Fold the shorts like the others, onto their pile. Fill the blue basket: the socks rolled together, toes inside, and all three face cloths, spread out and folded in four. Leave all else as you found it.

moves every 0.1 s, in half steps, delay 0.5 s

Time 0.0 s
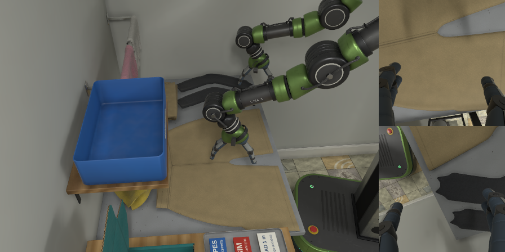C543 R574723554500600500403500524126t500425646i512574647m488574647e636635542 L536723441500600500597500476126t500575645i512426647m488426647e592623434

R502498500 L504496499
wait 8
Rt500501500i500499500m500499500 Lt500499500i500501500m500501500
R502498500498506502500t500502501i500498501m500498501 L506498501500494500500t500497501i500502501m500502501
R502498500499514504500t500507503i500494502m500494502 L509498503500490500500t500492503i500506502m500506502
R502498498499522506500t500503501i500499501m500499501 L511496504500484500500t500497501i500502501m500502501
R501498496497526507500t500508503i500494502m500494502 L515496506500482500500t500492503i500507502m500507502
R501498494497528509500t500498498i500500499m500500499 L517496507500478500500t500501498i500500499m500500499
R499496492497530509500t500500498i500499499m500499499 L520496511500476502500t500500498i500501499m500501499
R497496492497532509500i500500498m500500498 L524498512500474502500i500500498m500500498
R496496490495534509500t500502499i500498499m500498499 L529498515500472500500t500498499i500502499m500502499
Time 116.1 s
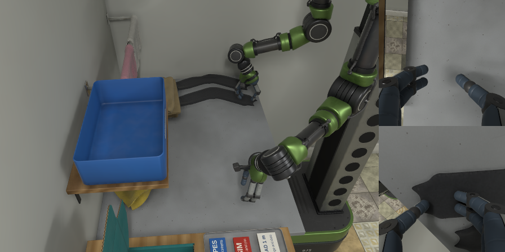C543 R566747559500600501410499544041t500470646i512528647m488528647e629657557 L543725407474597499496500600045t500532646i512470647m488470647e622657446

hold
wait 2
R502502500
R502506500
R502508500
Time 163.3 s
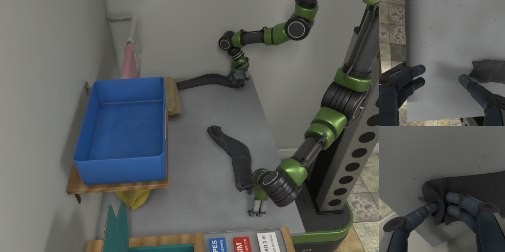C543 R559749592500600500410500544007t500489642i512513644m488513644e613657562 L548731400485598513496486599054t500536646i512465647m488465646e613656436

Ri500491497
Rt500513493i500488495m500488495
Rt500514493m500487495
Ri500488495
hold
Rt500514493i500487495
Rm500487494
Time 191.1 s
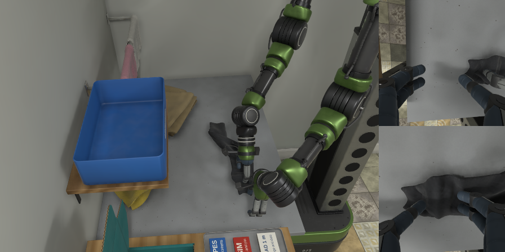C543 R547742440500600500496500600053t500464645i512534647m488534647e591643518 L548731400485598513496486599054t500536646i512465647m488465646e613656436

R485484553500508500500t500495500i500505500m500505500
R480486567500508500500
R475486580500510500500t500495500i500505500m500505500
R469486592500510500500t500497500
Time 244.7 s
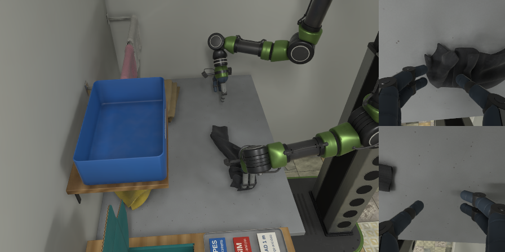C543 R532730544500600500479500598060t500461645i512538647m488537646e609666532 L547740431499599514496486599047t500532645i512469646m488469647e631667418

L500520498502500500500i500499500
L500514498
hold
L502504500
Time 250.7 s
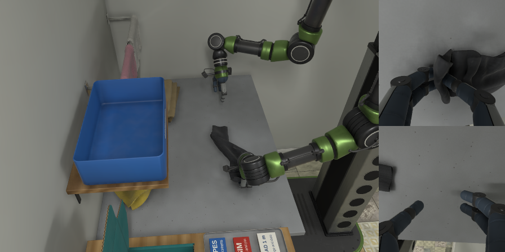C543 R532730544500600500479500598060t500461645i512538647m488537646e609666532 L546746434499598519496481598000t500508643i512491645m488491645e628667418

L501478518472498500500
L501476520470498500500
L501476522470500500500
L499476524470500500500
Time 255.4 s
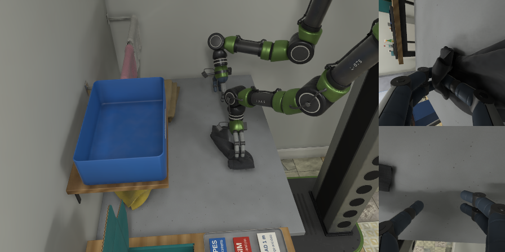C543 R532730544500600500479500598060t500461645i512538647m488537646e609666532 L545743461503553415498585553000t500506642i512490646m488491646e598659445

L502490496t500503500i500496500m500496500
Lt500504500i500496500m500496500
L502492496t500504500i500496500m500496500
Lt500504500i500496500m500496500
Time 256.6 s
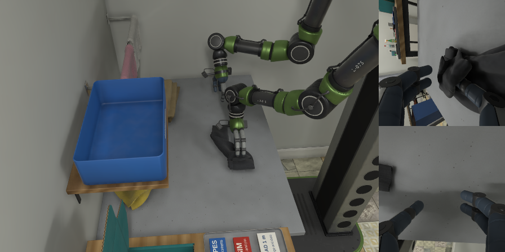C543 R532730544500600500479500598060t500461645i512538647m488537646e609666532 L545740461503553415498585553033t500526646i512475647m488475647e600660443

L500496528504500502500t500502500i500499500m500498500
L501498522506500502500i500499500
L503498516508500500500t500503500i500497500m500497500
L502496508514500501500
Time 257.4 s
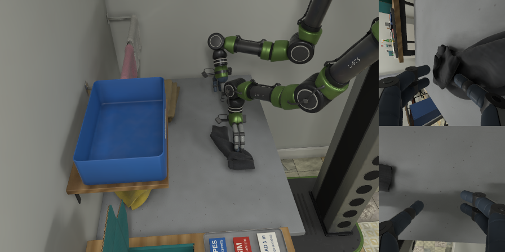C543 R532730544500600500479500598060t500461645i512538647m488537646e609666532 L545740469503556417498583556040t500529646i512472647m488472647e597657448

L503484474546500503500
L502482472548500503500t500504500i500496500m500496500
L502480470550500503500t500504500m500496500
L504480470550500503500t500504500i500496500m500496500
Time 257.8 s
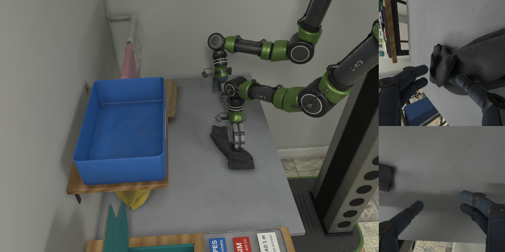C543 R532730544500600500479500598060t500461645i512538647m488537646e609666532 L545739470503566425497575566047t500533646i512469647m488469647e602661440

L504482468552500501500t500503500i500496500m500496500
L504484468550500501500t500504500i500495500m500496500
L502486470548500501500t500504500m500496500
L503486474544500503500t500505500i500496500m500495500
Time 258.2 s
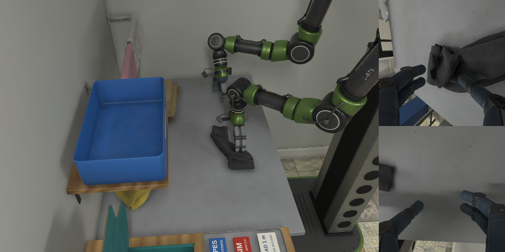C543 R532730544500600500479500598060t500461645i512538647m488537646e609666532 L545737466502583444497556583055t500537646i512465647m488465647e612665428

L503488478542500504500i500496500
L503490482538500502500t500504500i500495500m500496500
L501494486532500502500m500497500
Li500498500
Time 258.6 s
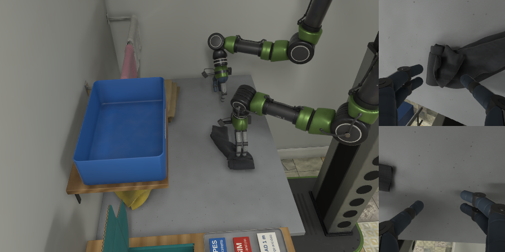C543 R532730544500600500479500598060t500461645i512538647m488537646e609666532 L545735462502595470496530595064t500541646i512460647m488460647e621667420

L502498496510500501500
hold
hold
hold
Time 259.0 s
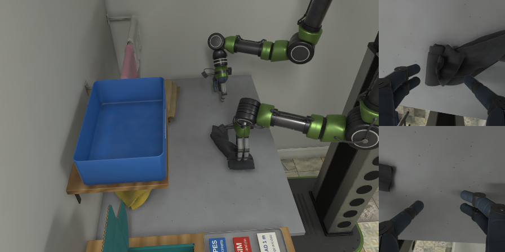C543 R532730544500600500479500598060t500461645i512538647m488537646e609666532 L545733459500600493496507600073t500546646i512455647m488456647e627667417

L502502496504500500500
L502504494506500500500t500495500i500503500m500503500
L503510490510500499500t500497500
L505514488512500501500t500495500i500504500m500504500
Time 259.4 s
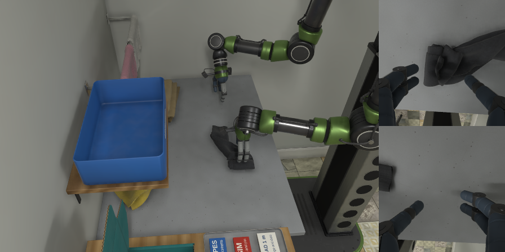C543 R532730544500600500479500598060t500461645i512538647m488537646e609666532 L545733459500600500496500600075t500547646i512454647m488454647e628667417

L507520484516500501500t500487498i500511499m500511499
L507524482516500501500t500495500i500505500m500505500
L505526482516500501500t500497500
L505528482516500501500t500494500i500505500m500505500
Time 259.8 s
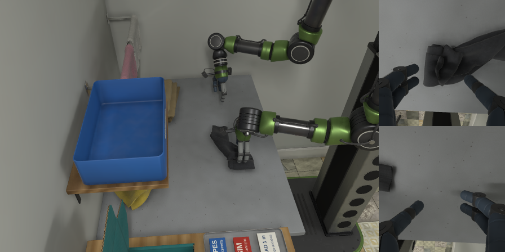C543 R532730544500600500479500598060t500461645i512538647m488537646e609666532 L545733458500600503496497600071t500544646i512456647m488456647e629667417

L505526486514500501500t500499500i500502500m500502500
L505526488512500501500t500497500i500503500m500503500
L504526494t500503500i500499500m500499500
L502526496i500499500
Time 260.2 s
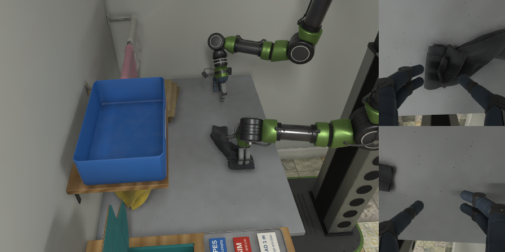C543 R532730544500600500479500598060t500461645i512538647m488537646e609666532 L546737456500599511496489599057t500537645i512462646m488463647e630667417

L502526498i500499500
L502526500
L502522500
L500516500
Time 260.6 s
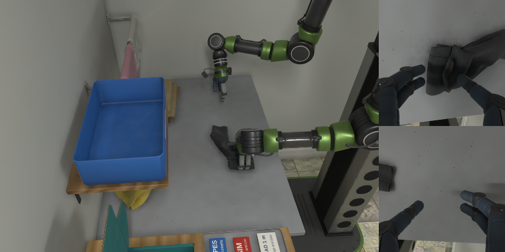C543 R532730544500600500479500598060t500461645i512538647m488537646e609666532 L546741454499598518496482598052t500534645i512465646m488465647e630667417

L500510500
hold
Lm500501500
hold
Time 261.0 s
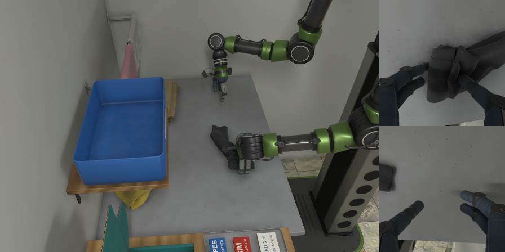C543 R532730544500600500479500598060t500461645i512538647m488537646e609666532 L546746454499598519496481598054t500536645i512465646m488464647e629667417

Li500501500
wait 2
L502500500502500500500t500496500i500503500m500503500
L502500500504500500500t500492499i500506499m500506499
L502500500506500500500t500489498i500508499m500508499
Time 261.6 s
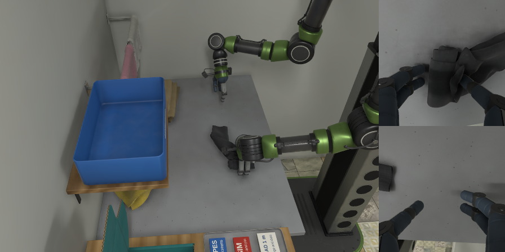C543 R532730544500600500479500598060t500461645i512538647m488537646e609666532 L546747454499598518496482598054t500536645i512465646m488465646e629667417

L502500500506500500500t500493499
L502498500506500502500t500491498i500508499m500508499
L502498500506500502500t500492499i500507499m500508499
L502498500508500502500t500493499i500507499m500507499
L502500500508500500500t500494499i500506499m500506499
L502500498508500500500t500495500i500505500m500505500
L500498498508500500500i500504500m500504500
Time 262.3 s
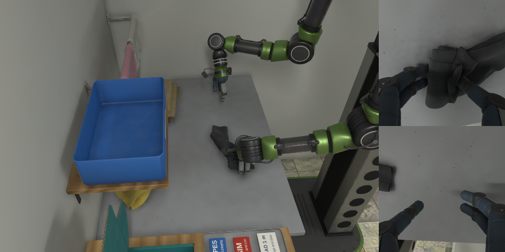C543 R532730544500600500479500598060t500461645i512538647m488537646e609666532 L546747454499598521496479598037t500526644i512472646m488472645e628667417

L500498498508500502500t500497500i500504500m500504500
L502498500510500501500t500496500i500504500m500504500
L502500500512500501500
L502500500512500501500t500496500i500504500m500504500
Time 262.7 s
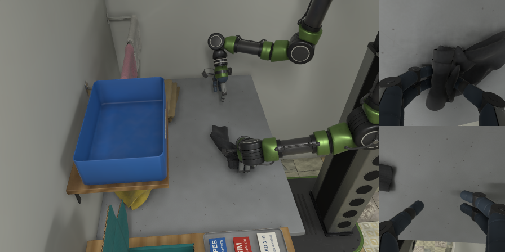C543 R532730544500600500479500598060t500461645i512538647m488537646e609666532 L546747454499597525496475597021t500518643i512480644m488480644e628667417

L502500498514500499500t500496499m500504500
L502498498512500501500
L502498498510500499500t500499500i500502500m500502500
Lt500500501i500501500m500501500
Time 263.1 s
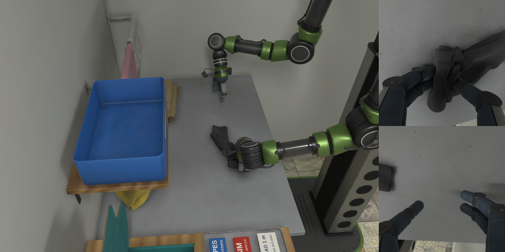C543 R532730544500600500479500598060t500461645i512538647m488537646e609666532 L546747454498595530496470595014t500515643i512484645m488484645e628667418

Lt500501501i500500501m500500501
Lt500499500i500501500m500501500
Lt500496498i500503499m500503499
Lt500495498i500505498m500505498
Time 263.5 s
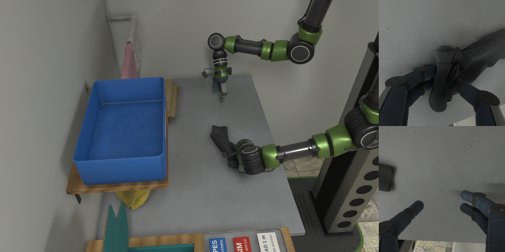C543 R532730544500600500479500598060t500461645i512538647m488537646e609666532 L546747454498593537496463593012t500514644i512485645m488485645e627667418

Lt500492497i500507498m500507498
Lt500492497
hold
hold
Li500505498
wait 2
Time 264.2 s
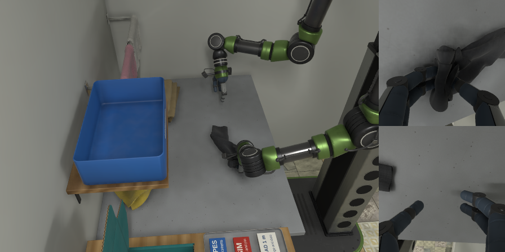C543 R532730544500600500479500598060t500461645i512538647m488537646e609666532 L546747454499592538496462592009t500514644i512487645m488487646e627667418

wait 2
L502498502490498501500
L502496504480498499500
L502494506470496498500
L502492506464496496500m500506498
L500488506460494496500
L498486508456494497500
L498484508452492497500
L499484510450492497500t500493498
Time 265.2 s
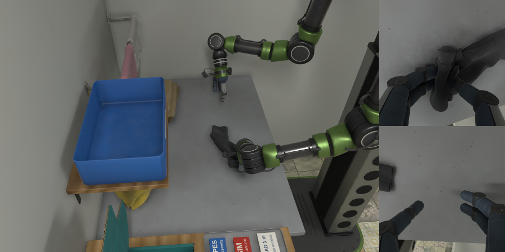C543 R532730544500600500479500598060t500461645i512538647m488537646e609666532 L546746454499595530495470595009t500513644i512487645m488487646e628667418

L499486510448492497500
L499488510448494497500
L501490510450494495500
L501492510450494495500
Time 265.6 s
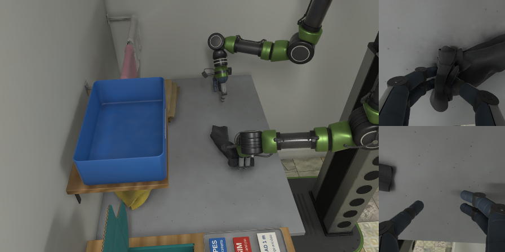C543 R532730544500600500479500598060t500461645i512538647m488537646e609666532 L546745455501600506492494599009t500513644i512487645m488487646e629667417

L501494510452492493500
L499496510452492493500t500493498
L499496510451492491500
L499498512449494491500i500506498
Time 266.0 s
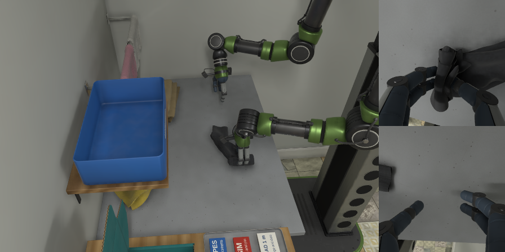C543 R532730544500600500479500598060t500461645i512538647m488537646e609666532 L546743456503597478488523597009t500513644i512487645m488487646e624667418

L499498512449494491500i500507498
L499500512447494491500t500493497
L499500510449494491500
L499500510451494491500
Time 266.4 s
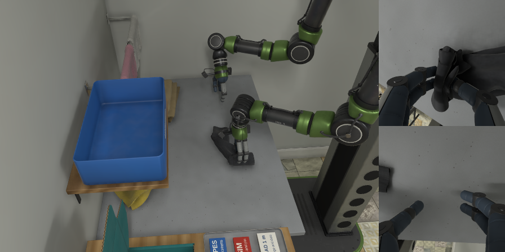C543 R532730544500600500479500598060t500461645i512538647m488537646e609666532 L546742457509587452486548586009t500512644i512486645m488486646e615666424

L498500508453494491500t500494498
L500500508457494490500
L500500506461494492500
L500500504470496494500
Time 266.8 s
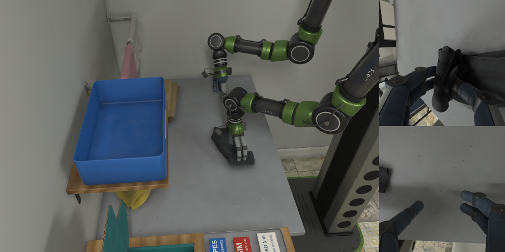C543 R532730544500600500479500598060t500461645i512538647m488537646e609666532 L545742458515570430487572568008t500511644i512486646m488486646e604663435

L502498500480498497500
hold
hold
hold
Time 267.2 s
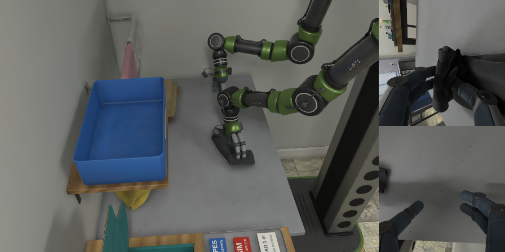C543 R532730544500600500479500598060t500461645i512538647m488537646e609666532 L545742459521549415489587548008t500511644i512486646m488486646e591655449

hold
hold
hold
hold
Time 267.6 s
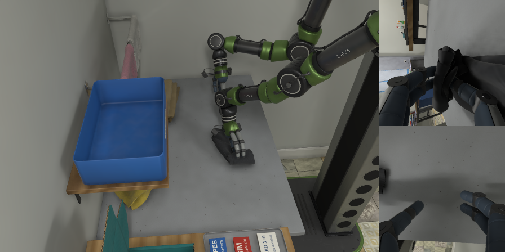C543 R532730544500600500479500598060t500461645i512538647m488537646e609666532 L545742459522541411490591539008t500511644i512486646m488486646e584648456

hold
L502498496
hold
hold
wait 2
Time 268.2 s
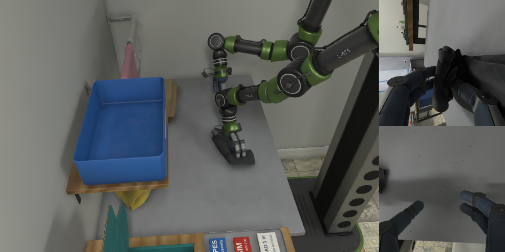C543 R532730544500600500479500598060t500461645i512538647m488537646e609666532 L545742459522541412490591540008t500511644i512486646m488486646e584648456

hold
L504496498t500495498i500506498m500506498
Lt500501500i500502499m500502499
L504494498502500500500t500506501i500498500m500498500
L504492496t500508502i500495500m500495500
L502490496t500509501i500493500m500494500
L502488496504500502500t500508501m500494500
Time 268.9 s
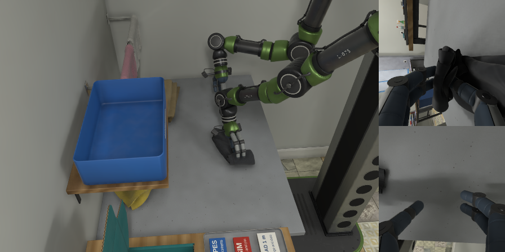C543 R532730544500600500479500598060t500461645i512538647m488537646e609666532 L545742459522541412490591540008t500511644i512486646m488486646e584648456

L502488496i500495500m500495500
L504488494504500502500t500504500i500496500m500495500
L504488494i500496500
L504488496504500500500t500504500i500495500m500496500
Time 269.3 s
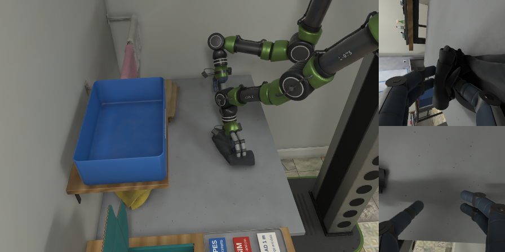C543 R532730544500600500479500598060t500461645i512538647m488537646e609666532 L545741459522542412490591541021t500519645i512482646m488482646e586651454

L502490496504500500500m500496500
L502490496504500502500t500504500i500496500m500496500
L502492496504500502500t500504500i500496500m500496500
L504494498504500502500m500497500
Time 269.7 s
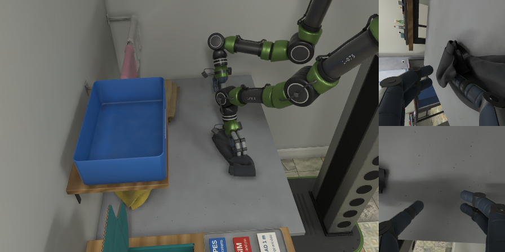C543 R532730544500600500479500598060t500461645i512538647m488537646e609666532 L545739459522544413489590542032t500525645i512476646m488476647e590654450

L502496502504500502500t500502500
L500498506506500502500t500502500i500498500m500498500
L499498512506500502500
L497498516506500502500t500502500i500498500m500498500
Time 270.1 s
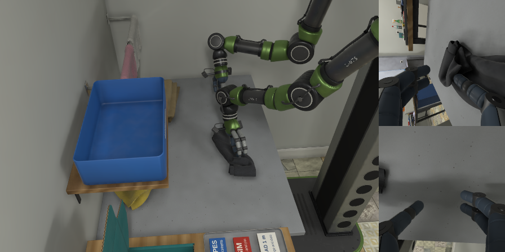C543 R532730544500600500479500598060t500461645i512538647m488537646e609666532 L545738458522546414489589544041t500530645i512472646m488472647e592656447

L495498520506500502500
L495498524506500502500t500502500i500498500m500498500
L495498524508500502500
L495498524508500502500t500502500i500498500m500498500
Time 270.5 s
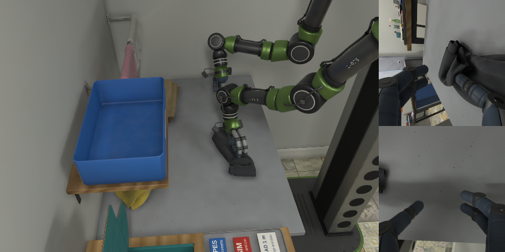C543 R532730544500600500479500598060t500461645i512538647m488537646e609666532 L545738459521549415488587547046t500532645i512469646m488469647e593656447

L495498518508500502500
L497498514510500503500t500502500i500498500m500498500
L500496506516500505500m500498500
L502496498524500507500t500502500i500497500m500497500
